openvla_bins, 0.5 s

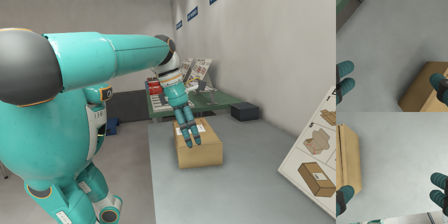R 62 57 536, 35 90 28, 3 29 -96, 93, tips 0 -55 145, 12 55 147, -12 55 147. L 46 -65 1006, 50 82 26, 58 -10 -80, 92, tips 0 55 145, 12 -54 147, -12 -54 147. Base. Camera 1197, -9 -95 -29

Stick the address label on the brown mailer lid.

128 128 123 128 128 127 187 128 128 128 128 128 128 128 128 128 127 128 128 128 128 128 187 128 128 128 128 128 128 128 128 128 128 128 128
